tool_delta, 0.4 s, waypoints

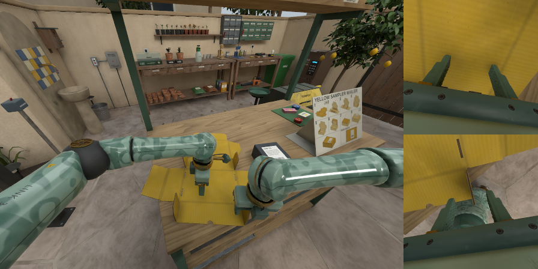R 143 446 192, 0 99 11, 100 1 -5, 55. L 2 486 314, -2 100 1, -5 1 -100, 70. Base. Head 0 37. Camera 513, 0 60 80, 100 0 0

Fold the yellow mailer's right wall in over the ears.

R503505503 L504497509 B500500500
